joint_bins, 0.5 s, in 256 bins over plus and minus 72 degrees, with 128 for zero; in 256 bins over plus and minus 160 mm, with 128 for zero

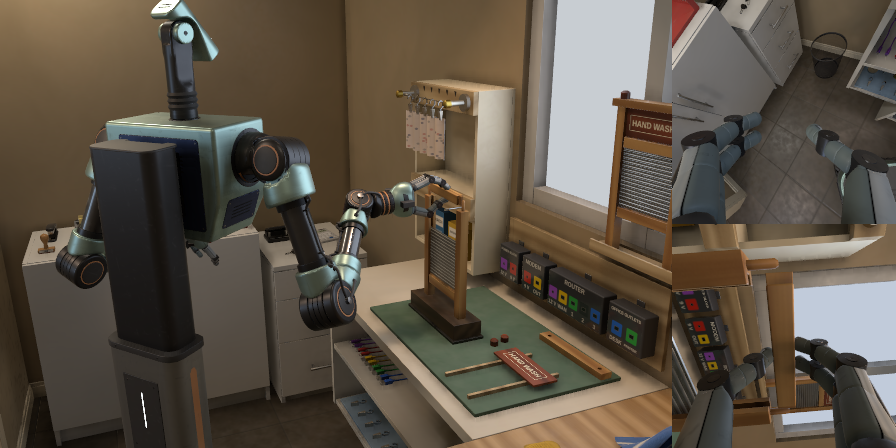R joints -11 22 134 -50 -61 58, 500 -435 373, 76 -65 3, -4 1 100, 18, tips 0 -18 145, 12 17 146, -12 17 146. L joints -24 16 132 0 -72 84, 419 307 113, 60 14 -79, -19 -93 -31, 49, tips 0 33 145, 12 -33 146, -12 -33 146. Torso joints 801. Base. Camera -1019 -1014 803, 82 49 -30, 50 -87 -3

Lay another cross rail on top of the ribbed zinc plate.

125 129 126 126 130 133 6 128 128 128 128 128 128 128 128 128 128 128 128 128 128 128 99 128 128 128 128 128 128 128 128 128 128 128 128 128
